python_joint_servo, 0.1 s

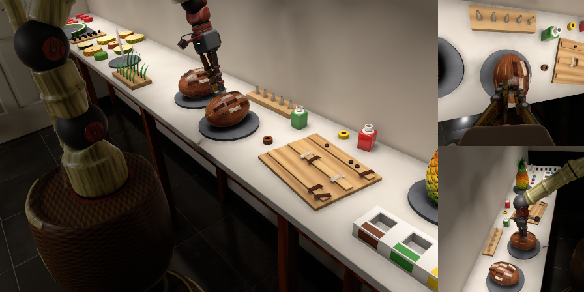R joints -23 -6 29 102 -17 57 23, 484 122 1000, 9 -24 -97, 16 -95 25, 11. Torso joints 129. Base. Camera 48 -921 1510, 30 77 -55, 90 -43 -11
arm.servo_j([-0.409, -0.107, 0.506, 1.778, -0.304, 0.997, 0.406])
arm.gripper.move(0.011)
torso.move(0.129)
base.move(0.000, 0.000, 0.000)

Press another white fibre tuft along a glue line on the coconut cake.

arm.servo_j([-0.408, -0.106, 0.506, 1.779, -0.301, 0.995, 0.403])
arm.gripper.move(0.009)
